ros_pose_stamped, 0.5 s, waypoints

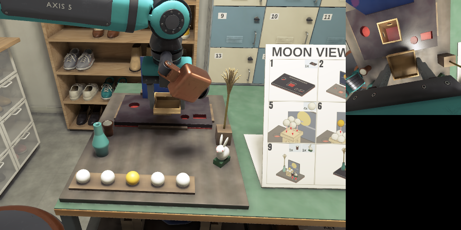R 503 377 101, -5 12 -99, 94 34 0, 66. Camera 729 -166 433, -31 79 -53, 93 36 0
pose: {position: {x: 0.5030, y: 0.3771, z: 0.1008}, orientation: {x: -0.571, y: -0.818, z: -0.036, w: 0.055}}
gripper: {position: 0.0656}

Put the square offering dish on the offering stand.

pose: {position: {x: 0.4584, y: 0.4522, z: 0.0999}, orientation: {x: -0.582, y: -0.810, z: -0.039, w: 0.059}}
gripper: {position: 0.0606}
